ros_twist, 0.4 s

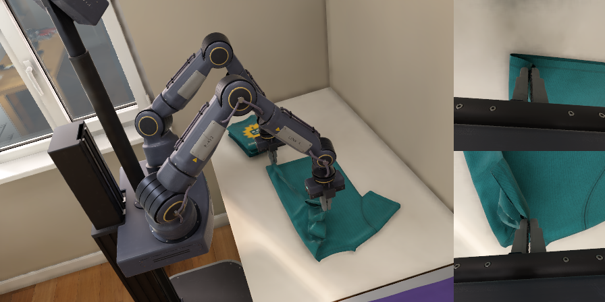R 529 -176 107, 0 0 -100, 100 0 0, 3. L 456 184 51, 0 0 -100, 100 0 0, 4. Base. Camera 227 -988 1048, 4 80 -60, 96 -20 -20

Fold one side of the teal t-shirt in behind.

right_twist: {linear: {x: 0.049, y: 0.001, z: -0.066}, angular: {x: 0.00, y: 0.00, z: 0.00}}
right_gripper: {position: 0.000}
left_twist: {linear: {x: 0.019, y: -0.001, z: -0.025}, angular: {x: 0.00, y: 0.00, z: 0.00}}
left_gripper: {position: 0.000}
cmd_vel: {linear: {x: 0.000, y: 0.000}, angular: {z: 0.000}}
